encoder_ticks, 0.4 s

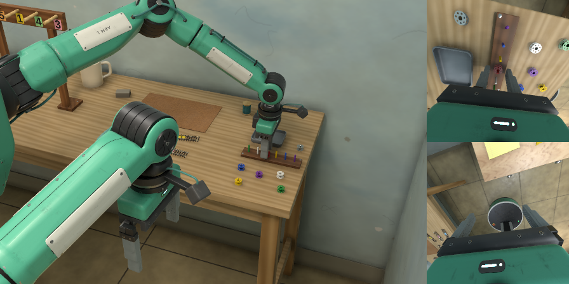R joints 97 13 -75 86 -84 106 -105, 578 21 311, 0 0 -100, 0 -100 0, 110. L joints -61 116 22 69 121 -58 -8, 546 693 31, -1 0 -100, 7 -100 0, 36. Torso joints 581. Camera 904 -462 911, -34 74 -58, 91 42 0
3152,2191,1190,3023,1090,3260,851,110,1352,3364,2295,2830,3419,1388,1960,36,581

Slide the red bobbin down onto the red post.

3152,2192,1190,3024,1090,3260,852,110,1497,3333,2254,2897,3362,1313,2004,73,581
